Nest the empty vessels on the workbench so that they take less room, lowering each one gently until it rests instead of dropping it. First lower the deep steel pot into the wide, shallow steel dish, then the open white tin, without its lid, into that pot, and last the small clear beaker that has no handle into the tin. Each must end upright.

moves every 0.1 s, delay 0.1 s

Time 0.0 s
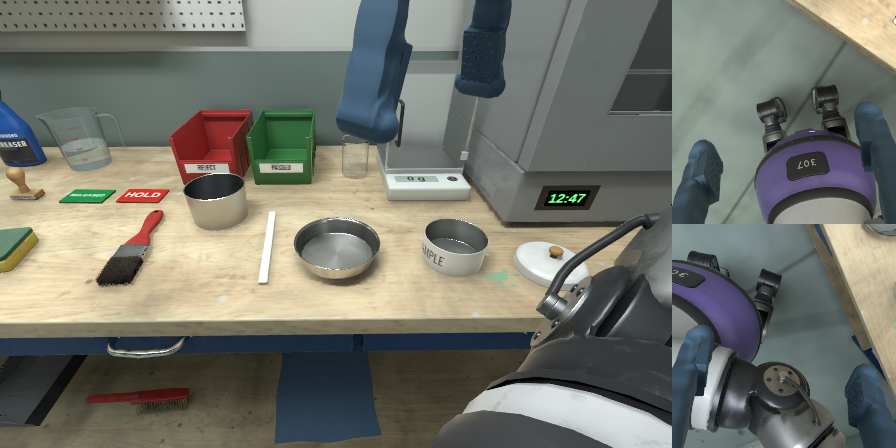C534 R514517298500600500570500572100e590485309 L430519300500600500570500572100e425479222

hold
R503504506501500501500
R507511516503500503494
R512518527506500506500
R516524536508500508496
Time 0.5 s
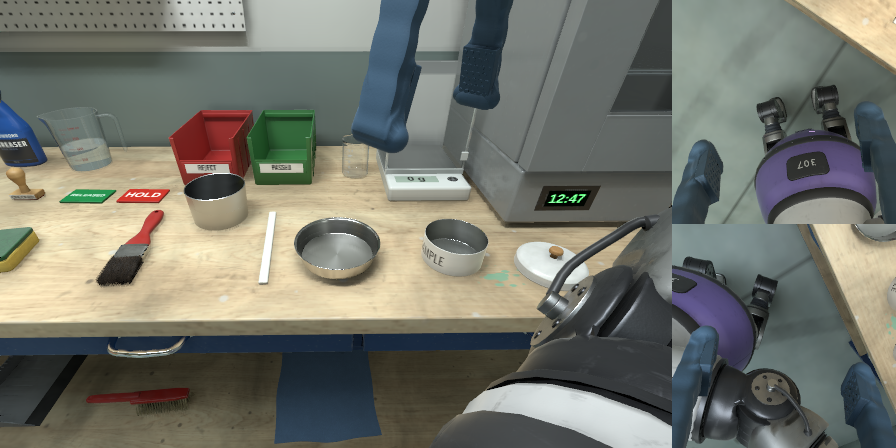C534 R517520303497600503570500572094e593489312 L430519300500600500570500572100e425479222

R518527540509500509500
R519528542509500509495
R516524536508500507500
R511518526506500505500
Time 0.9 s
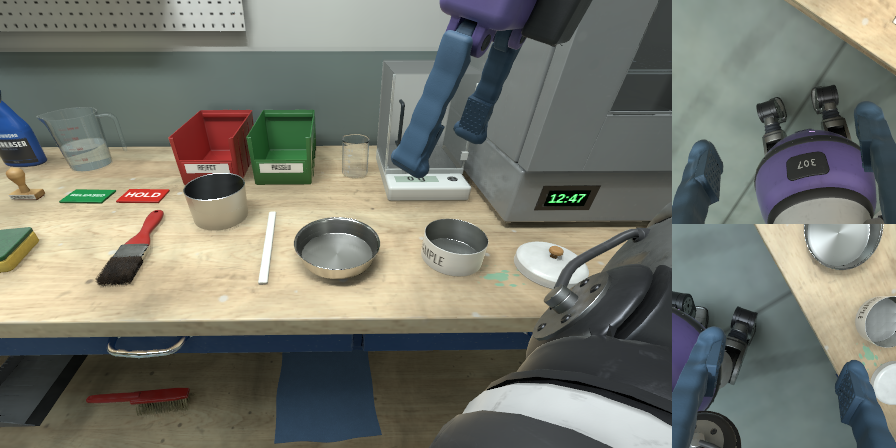C534 R524532320483597515569501572085e603512324 L430519300500600500570500572100e424479222

R508513520505500504500
R508512518505501503500
R507512518504501503496e496535513
R504509513503500502500e499522506
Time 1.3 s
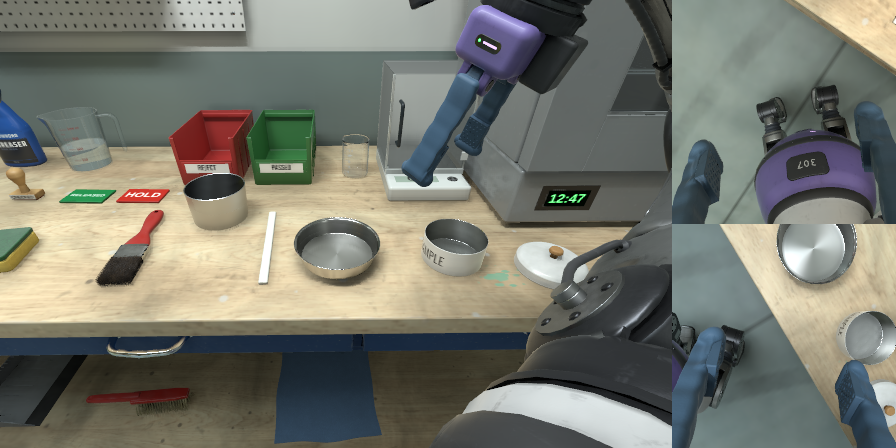C534 R528538330476595522570501572081e603533334 L430519300500600500570500572100e425479222

R501505508503500501500e502509501
R500503506502500501500e503504498
R499503505501500501500e507500494
R499504506501500501500e513494486
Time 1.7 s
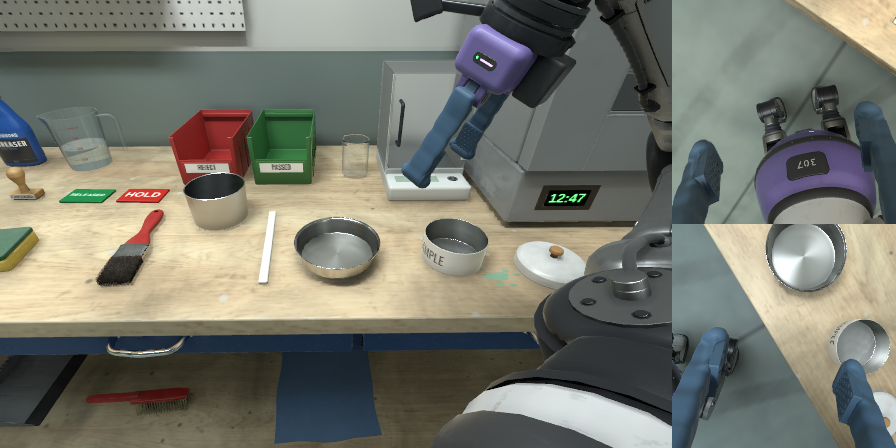C534 R528540333474593525569500572081e603539335 L430518300500600500570500572100e425479222

R499504506501500501500e517490480
R500504506502500501500e516490479
R500504506502500502500e513493481
R499503506e509496487
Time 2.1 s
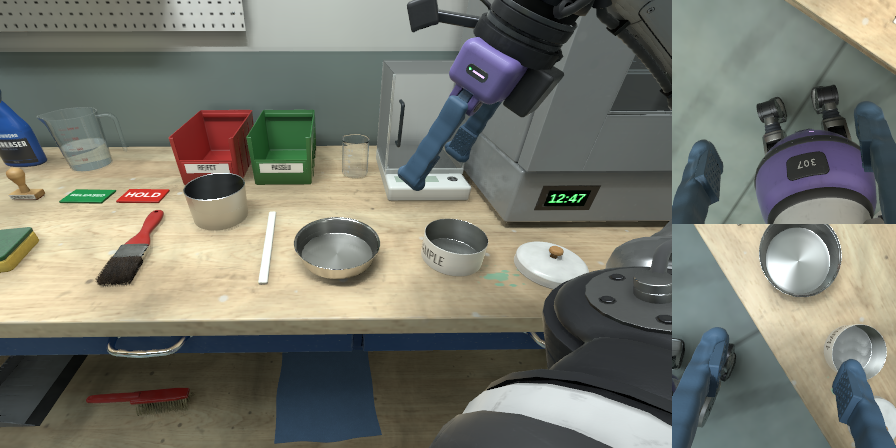C534 R528542336473592527570500572081e609536328 L430519300500600500570500572100e425479222

R499503506501500501500e507496490
R499504507501500501500
R500504507502500502500
R500503506
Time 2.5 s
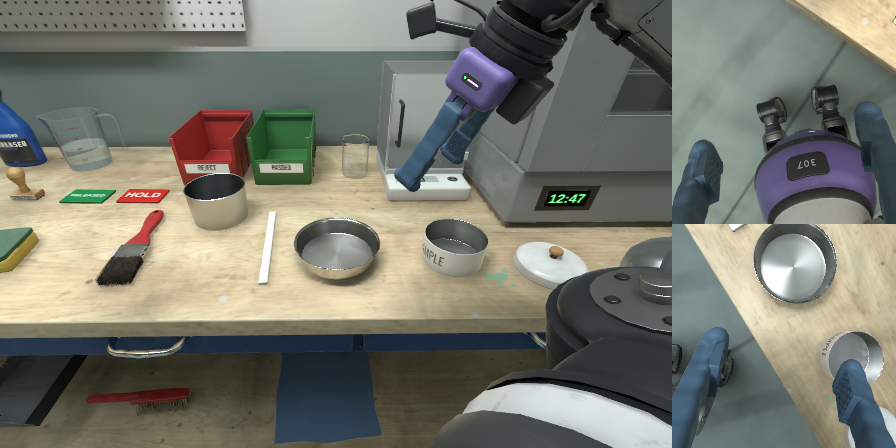C534 R528544339471591528569500572081e612535323 L430519300500600500570500572100e425479222

R499503506501500501497
R489509516
R476515528499500499495
R465517532498500498500
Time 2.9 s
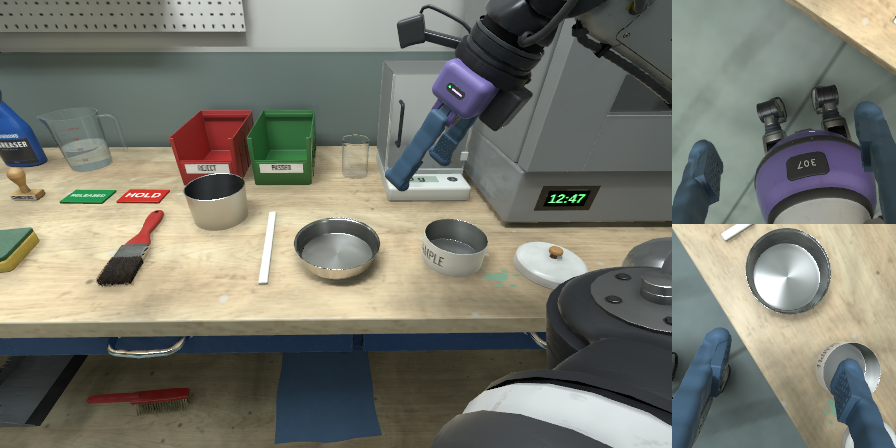C534 R524547345470591529570500572076e613535322 L430519300500600500570500572100e424479222

R460515530498500498500
R458513528e436540553
R456512527499501498496e445522537
R455512527499501498500e452508526
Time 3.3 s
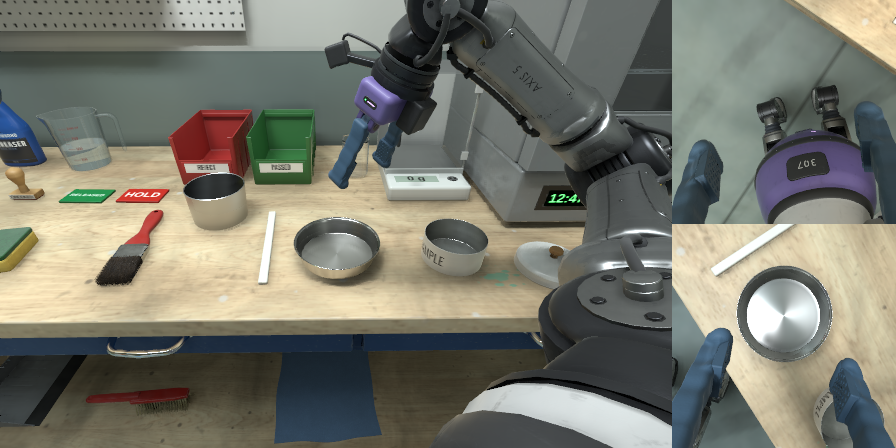C534 R507554358472593526569501572072e590549345 L430519300500600500570500572100e425479222

R455512527499500498500e460499519
R456512528499500498500e463496515
R456511528499500499496e461495513
R456512528499500499500e459497511
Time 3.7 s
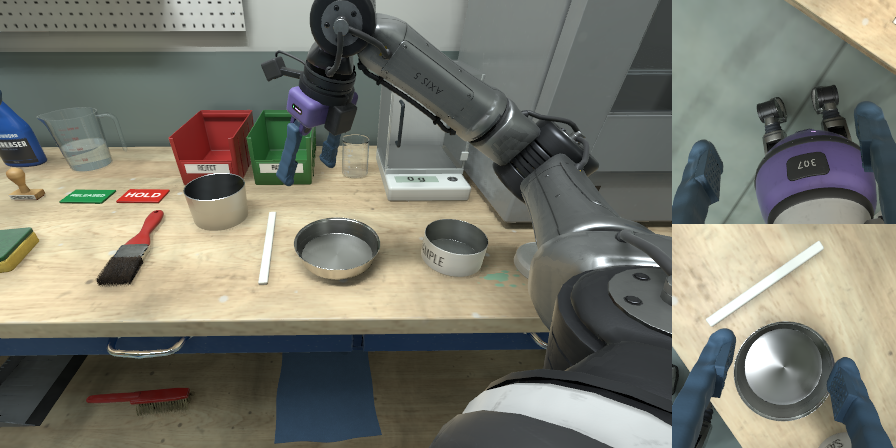C534 R487559370476594523569500572068e571550355 L430519300500600500570500572100e425479222

R455512528499500499500
R455512528499500499500
R456512528499500499496
R456512528499500498500
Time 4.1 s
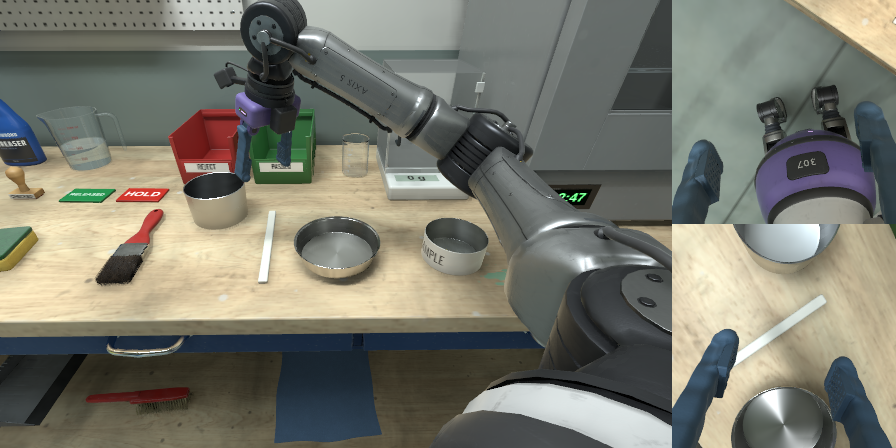C534 R467564383479596520569501572064e551549359 L430518300500600500570500572100e425479222

R455512528
R457514527499500499500
R460515525499500498500
R468515520
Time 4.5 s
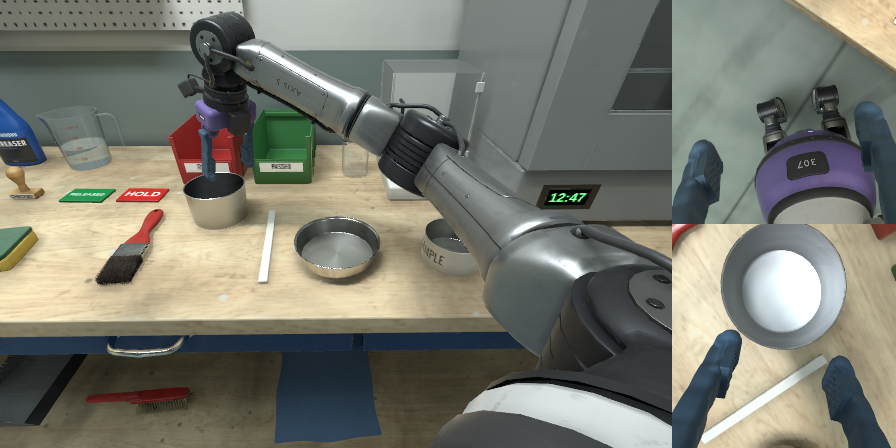C534 R449570395482597517569500572064e530547358 L430518300500600500570500572100e425479222

R479514512501501500497
R490510506
R497504502500500501500
hold
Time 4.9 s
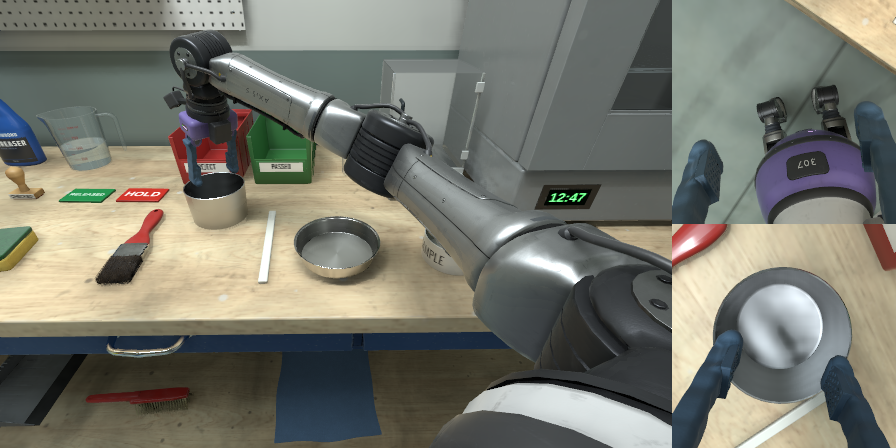C534 R441576400483597517570499572061e518546355 L430518300500600500570500572100e425479222

hold
hold
hold
R497508504
R494518506
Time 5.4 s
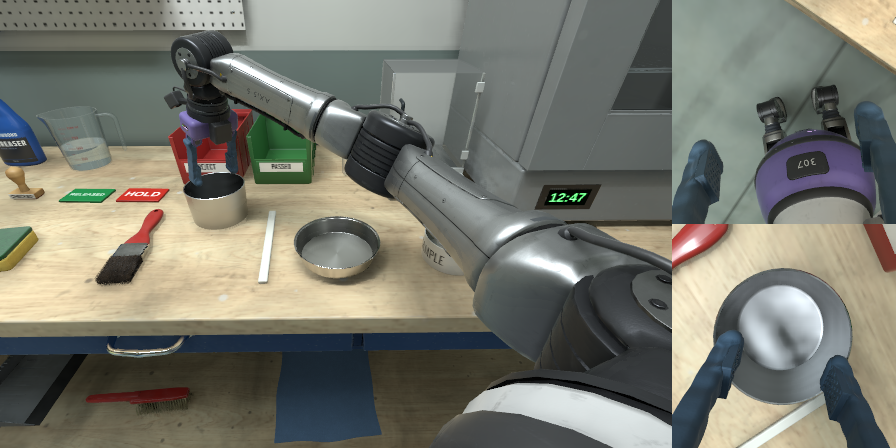C534 R441576400482597517570500572061e518546355 L430518300500600500570500572100e425479222

R494523505
R497523504
R499521502
R500518501501500500534
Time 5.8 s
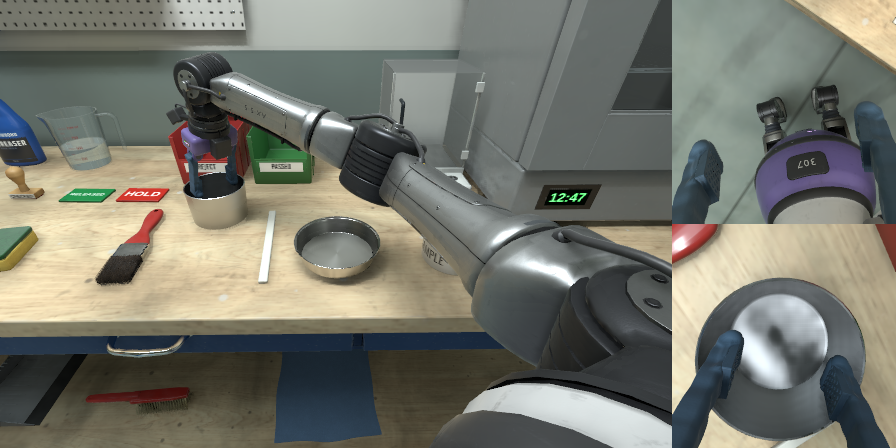C534 R439585402482597517570500572061e516550354 L430518300500600500570500572100e425479222

R500511500
R500504500
hold
hold
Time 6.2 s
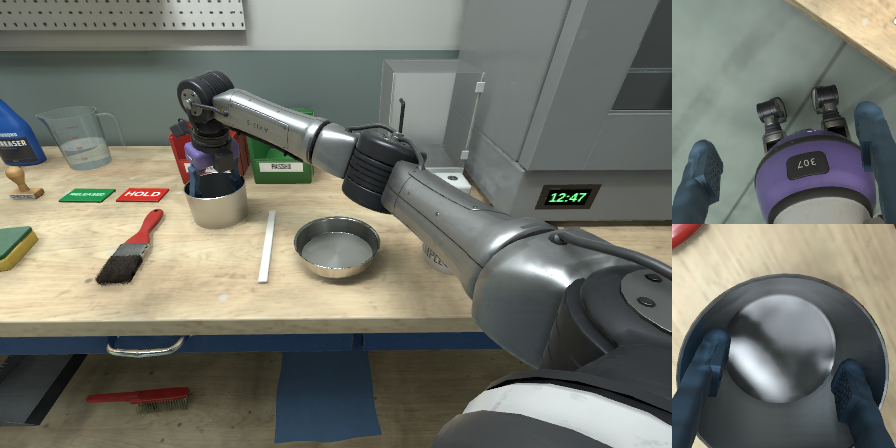C534 R439590402483597518570499572079e517552354 L430518300500600500570500572100e425479222

hold
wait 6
R500488500
R501476499
R508466495
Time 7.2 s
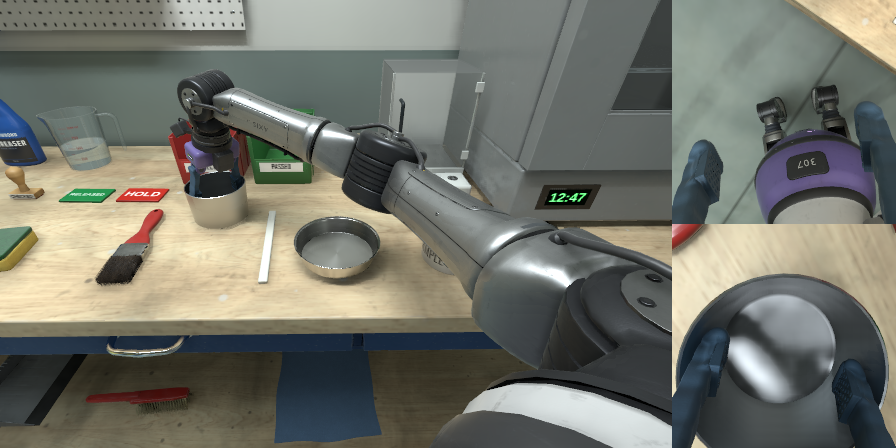C534 R439588402483597518570500572080e517551354 L430518300500600500570500572100e425479222

R517464490
R528472484
R537485479499500500500
R542494476e547512507
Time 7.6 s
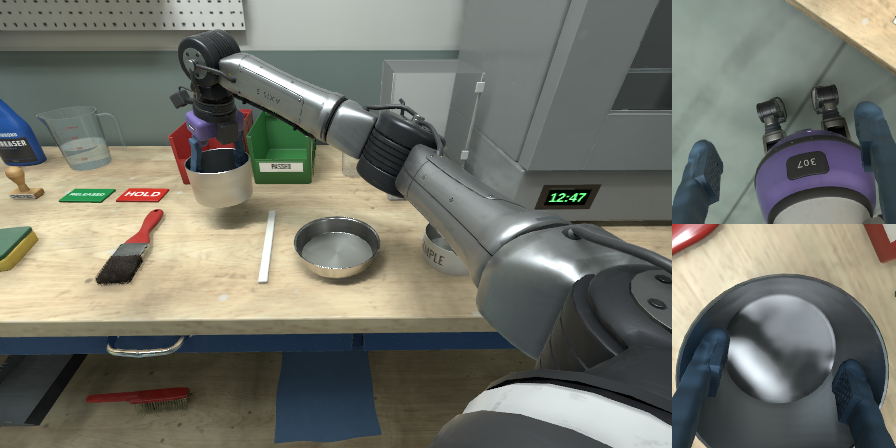C534 R446574398482597518570499572080e525547357 L430518300500600500570500572100e425479222

R544499475
R544500475
R543501475
R543500475
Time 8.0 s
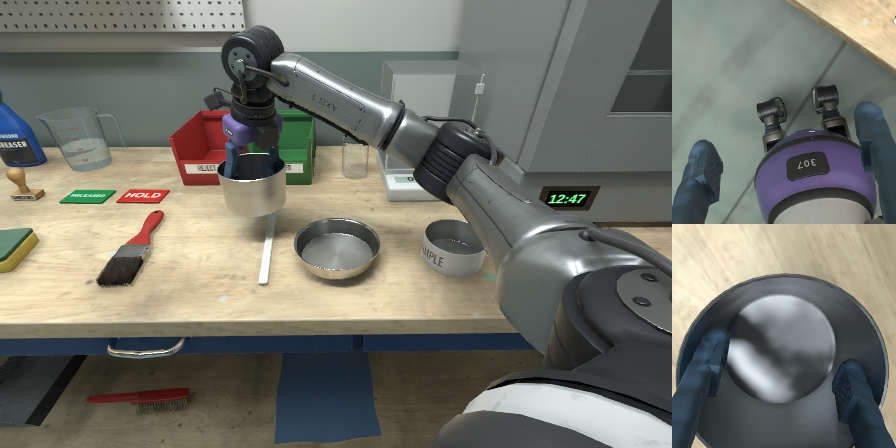C534 R465573387482597518570500572080e546552359 L430519300500600500570500572100e424479222

R544500475
R544500475
R543501475
R540503476
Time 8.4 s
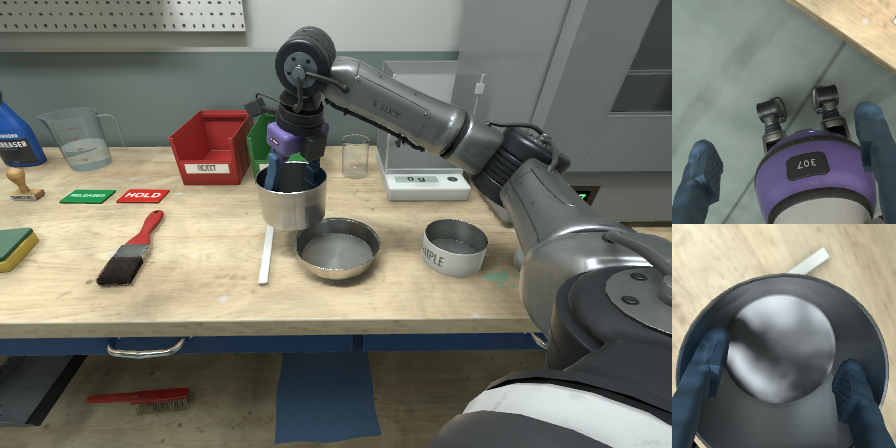C534 R484573376482597518570500572080e566552356 L430519300500600500570500572100e424479222

R536505479
R526507485
R515509491
R506506496
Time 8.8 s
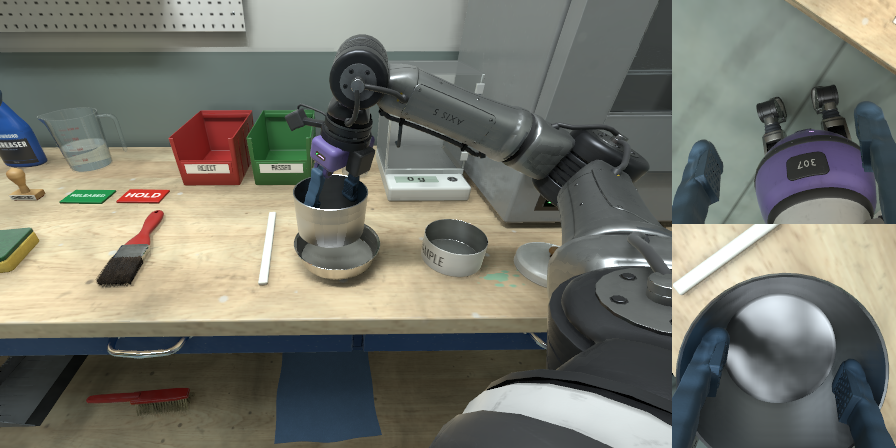C534 R499575368482597518570500572080e583550349 L430519300500600500570500572100e424479222

R502502499
hold
hold
hold
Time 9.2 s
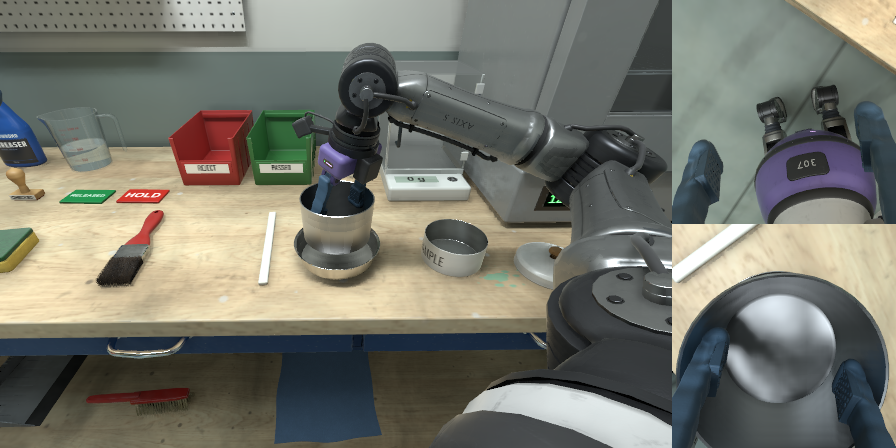C534 R501577367482597517570500572080e586550348 L430519300500600500570500572100e424479222

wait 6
R500507500
R500515500
R500517500
R500516499
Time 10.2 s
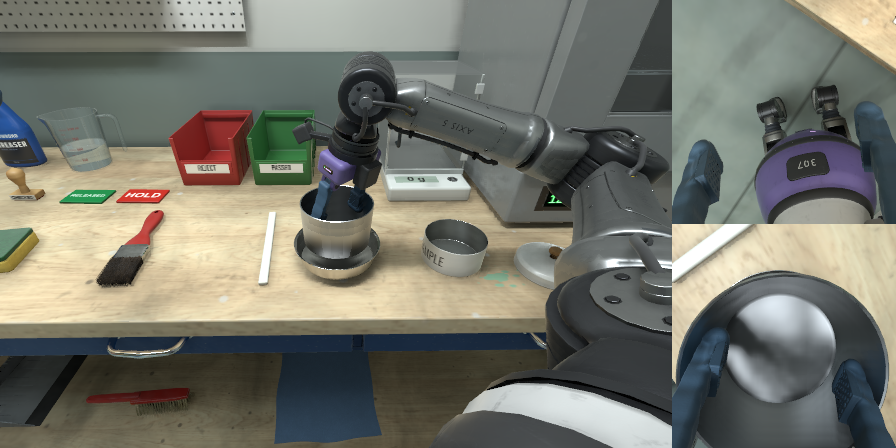C534 R501581367483597517570500572080e586550348 L430519300500600500570500572100e424479222

R500511499
R500506500
R500504500
R500504500
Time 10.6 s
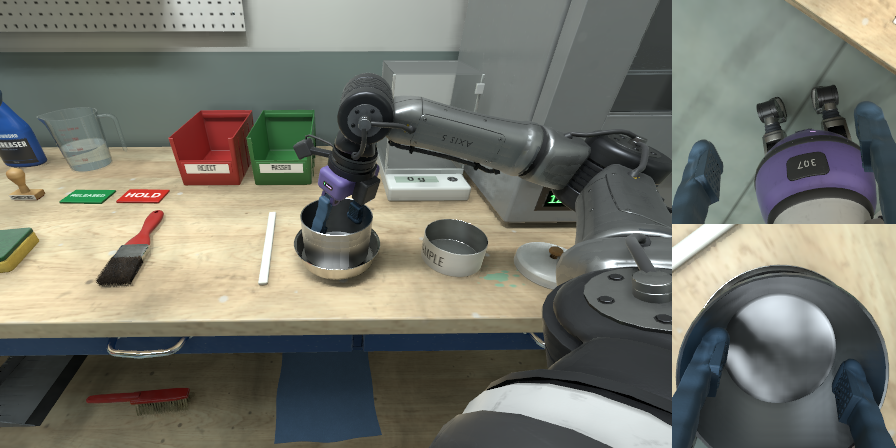C534 R501586367482597517569500572080e588551347 L430519300500600500570500572100e424479222

R501504500
R501504500
hold
R500503500
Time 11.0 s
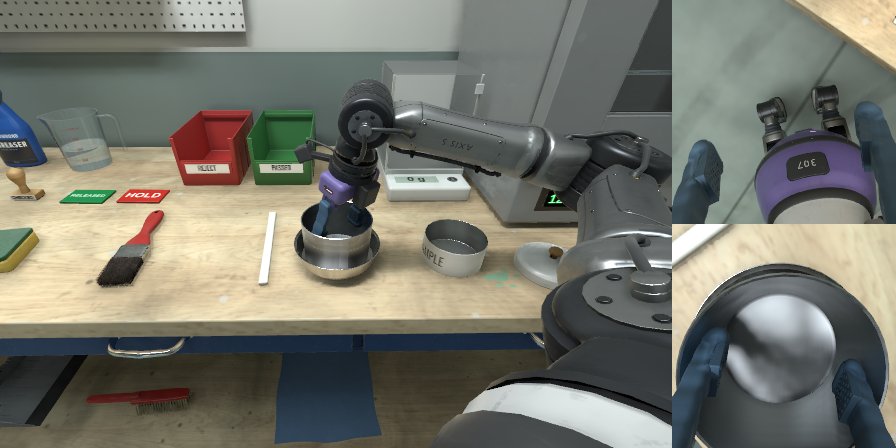C534 R501587367482597518569500572080e588551347 L430519300500600500570500572100e424479222

hold
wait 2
R500501500499500500490
R500500500499500500490
R500500500500500500490
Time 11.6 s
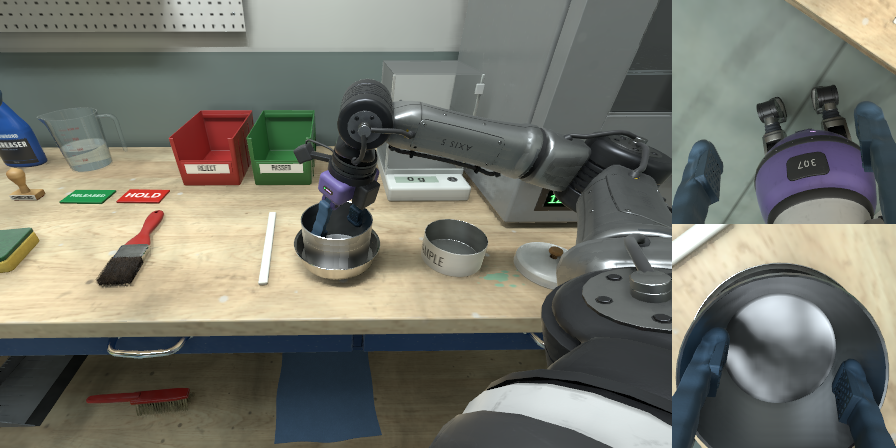C534 R501587367483597517569500572079e588551347 L430519300500600500570500572100e424479222

R500499500500500500490
R500499500500500500492
hold
hold
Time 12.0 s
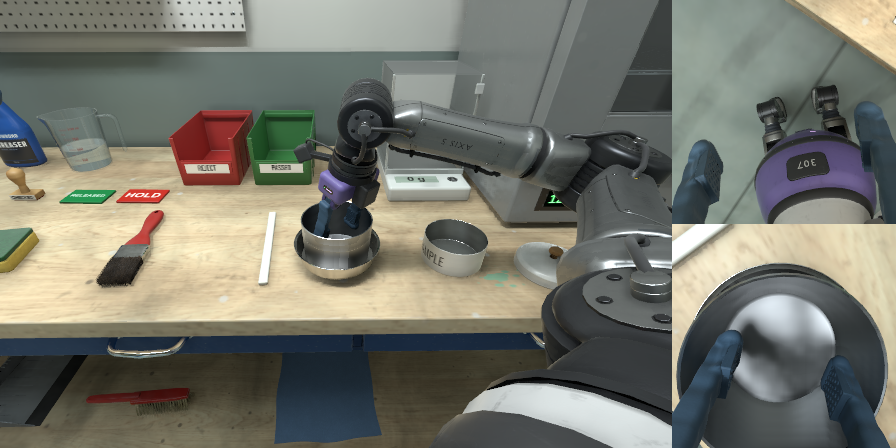C534 R501587367483597518569499572062e588551347 L430519300500600500570500572100e424479222

hold
R500489500
R500477500
R502469500
R505467499499501500500
